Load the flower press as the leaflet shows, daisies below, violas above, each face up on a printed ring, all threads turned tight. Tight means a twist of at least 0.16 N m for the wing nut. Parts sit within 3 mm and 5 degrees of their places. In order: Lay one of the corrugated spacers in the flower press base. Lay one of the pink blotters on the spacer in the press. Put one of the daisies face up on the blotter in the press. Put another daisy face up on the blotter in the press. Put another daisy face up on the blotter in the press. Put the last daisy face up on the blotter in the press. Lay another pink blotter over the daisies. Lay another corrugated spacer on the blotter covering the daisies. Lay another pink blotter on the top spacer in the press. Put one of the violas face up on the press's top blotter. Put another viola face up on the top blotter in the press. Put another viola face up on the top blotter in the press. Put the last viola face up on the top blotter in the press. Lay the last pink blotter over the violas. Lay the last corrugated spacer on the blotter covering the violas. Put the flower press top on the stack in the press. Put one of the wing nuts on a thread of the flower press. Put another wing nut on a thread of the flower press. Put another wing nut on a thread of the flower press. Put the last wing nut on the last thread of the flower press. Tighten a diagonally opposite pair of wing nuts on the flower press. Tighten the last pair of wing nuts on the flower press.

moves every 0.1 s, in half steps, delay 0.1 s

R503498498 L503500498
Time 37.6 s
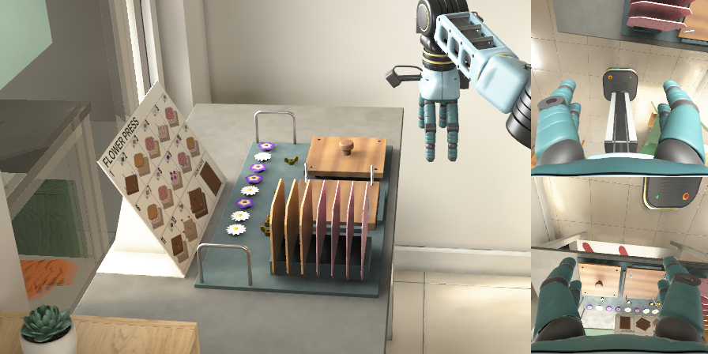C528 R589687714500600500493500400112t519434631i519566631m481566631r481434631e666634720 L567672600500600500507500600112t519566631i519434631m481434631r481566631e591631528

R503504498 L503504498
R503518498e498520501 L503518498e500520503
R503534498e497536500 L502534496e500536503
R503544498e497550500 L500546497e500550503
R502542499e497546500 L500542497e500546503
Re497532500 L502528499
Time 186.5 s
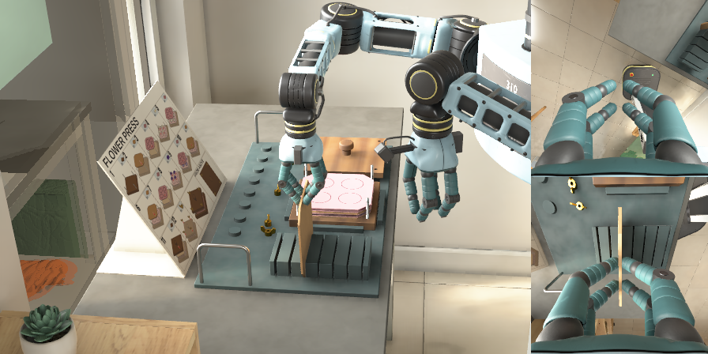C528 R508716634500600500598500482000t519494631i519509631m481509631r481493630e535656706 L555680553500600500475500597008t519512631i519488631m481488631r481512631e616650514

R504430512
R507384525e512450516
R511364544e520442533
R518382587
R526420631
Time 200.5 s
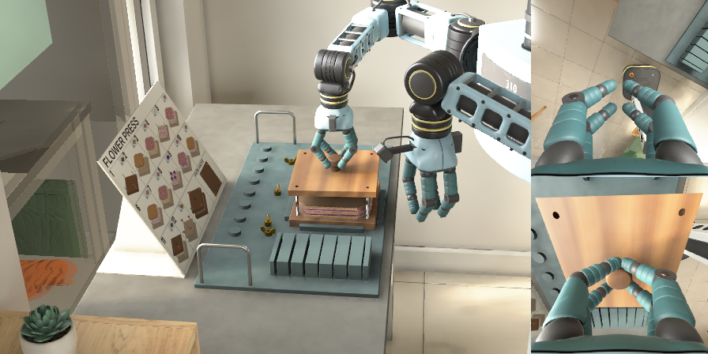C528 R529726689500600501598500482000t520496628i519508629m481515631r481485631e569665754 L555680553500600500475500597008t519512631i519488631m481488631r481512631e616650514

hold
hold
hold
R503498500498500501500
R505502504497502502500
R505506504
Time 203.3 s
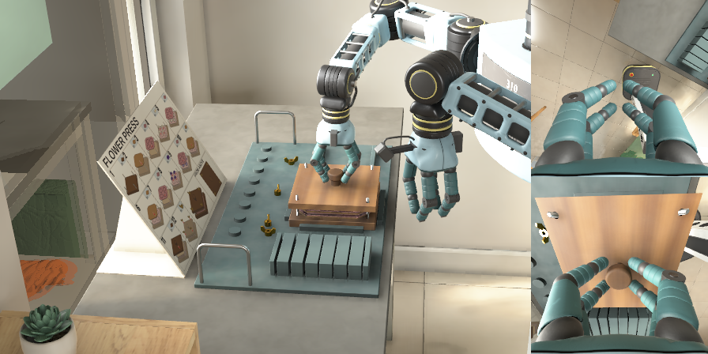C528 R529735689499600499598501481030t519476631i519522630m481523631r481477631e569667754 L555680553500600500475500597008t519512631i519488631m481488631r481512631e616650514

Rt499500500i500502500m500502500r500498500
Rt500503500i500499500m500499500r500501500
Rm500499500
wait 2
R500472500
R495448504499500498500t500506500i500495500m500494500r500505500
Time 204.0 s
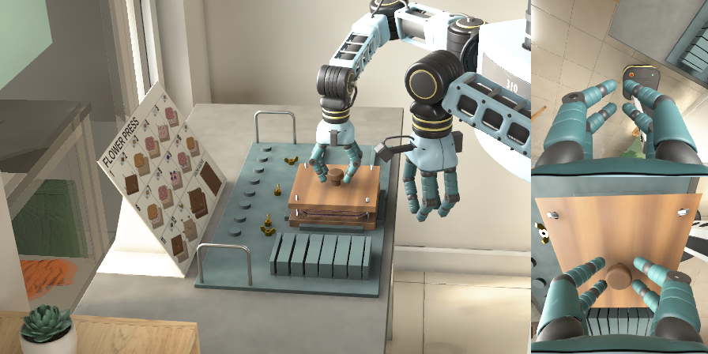C528 R529735689499600499598501481036t519474631i519526631m481526631r481474631e569667754 L555680553500600500475500597008t519512631i519488631m481488631r481512631e616650514

R465434519498500494500t500512500i500489500m500488500r500512500
R428440537499500488500i500489500m500488500e479480489 Le500500500
R388460555498498481500t500502499i500497499m500496499r500503499
R362480567499498478500t500507497i500489496m500489496r500511496
R352496572497498477500t500502499i500498499m500497499r500502499
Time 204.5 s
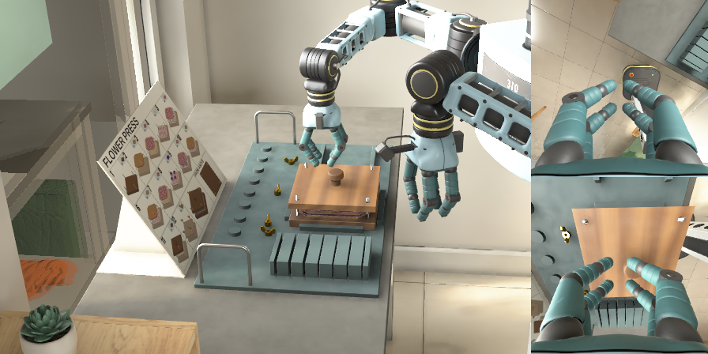C528 R521725694504600498598496481016t519484631i519517631m481516631r481484631e567664753 L555680553500600500475500597008t519512631i519488631m481488631r481512631e616650514

R353508574496498478500t500508498i500490497m500489497r500511497
R382540562497498482500t500510496i500485494m500485493r500515494
R419574546499498488500t500513495i500481492m500481491r500519492
R461594527501498494500t500496502i500504502m500504502r500496502
R491592514t500493504i500509505m500508504r500493504
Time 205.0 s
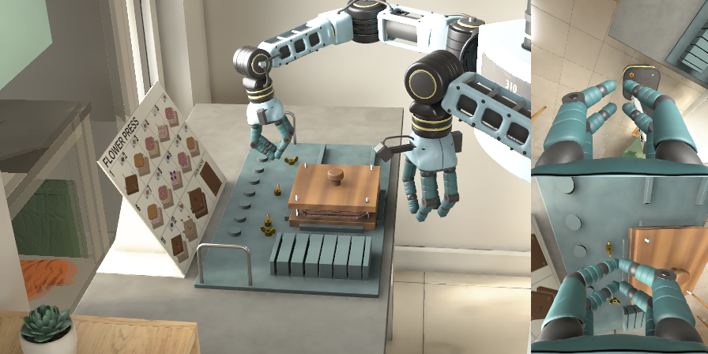C528 R495729706520598496596480483000t519493627i519505626m481505627r481494627e553664742 L555680553500600500475500597008t519512631i519488631m481488631r481512631e616650514

R505566506i500508504
R508538501r500495502
Ri500502501
hold
hold
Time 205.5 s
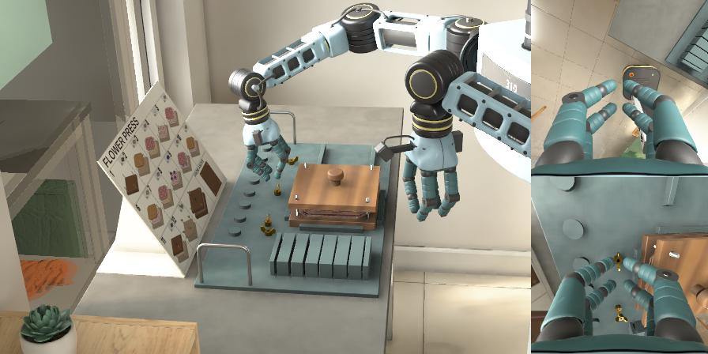C528 R494741708521598496596479483010t519487631i519513631m481513631r481487631e551668740 L555680554500600500475500597008t519512631i519488631m481488631r481512631e616650514

hold
hold
R507520500500502503500
R510538500500502507500
R513552500
R512552499
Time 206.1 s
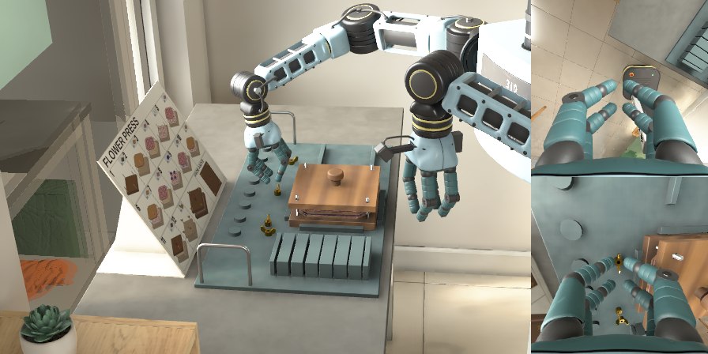C528 R494744708519598496597480483011t519487631i519513631m481513631r481486631e551669740 L555680553500600500475500597008t519512631i519488631m481488631r481512631e616650514

R509542498
R506528498
R504514499501500502500
hold
hold
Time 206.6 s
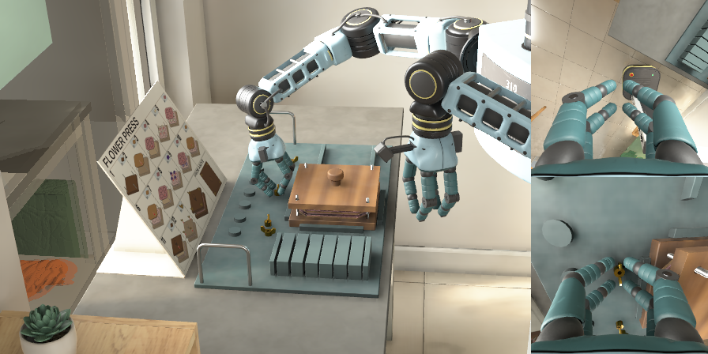C528 R496752708518598497597482482011t519487631i519513631m481513631r481486631e551671740 L555680553500600500475500597008t519512631i519488631m481488631r481512631e616650514

Rt500505500i500495500m500495500r500505500
hold
Rt500506500i500495500m500495500r500505500
Rt500506500i500495500m500495500r500505500
Ri500495500m500495500r500505500
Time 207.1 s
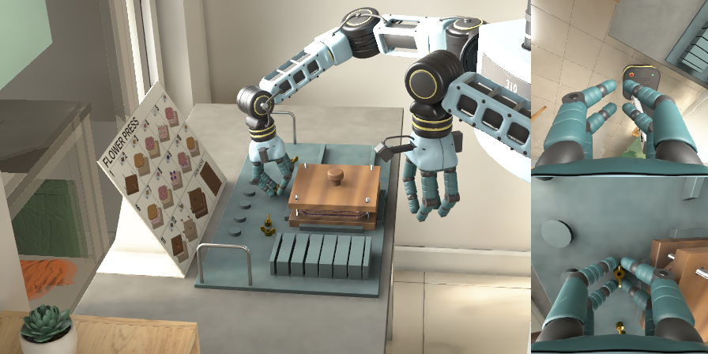C528 R496752708517598497597483482002t519491631i519509631m481509631r481490631e551671740 L555680553500600500475500597008t519512631i519488631m481488631r481512631e616650514

Rt500502498i500496498m500496498r500504498
Rt500502498i500495497m500495497
hold
Rm500496498r500504498
Ri500497499
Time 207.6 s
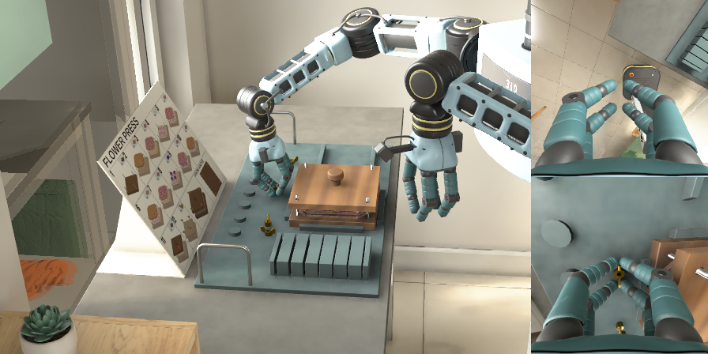C528 R496752708517598497597483482000t519492631i519508631m481507631r481491631e551671740 L555680553500600500475500597008t519512631i519488631m481488631r481512631e616650514

hold
R503494500
R498468501e497484500
R491434502
R482394503
R484368505501504502500
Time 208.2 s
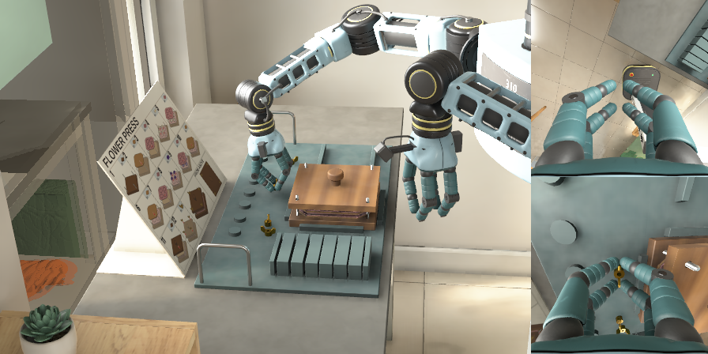C528 R495747708517599497597483482000t519493631i519508631m481507631r481491631e552669741 L555680554500600500475500597008t519512631i519488631m481488631r481512631e616650514

R509370506502528506500
R544390509505556514500
R578428511508586517500
R598462513509606516500
R600492512506612511500
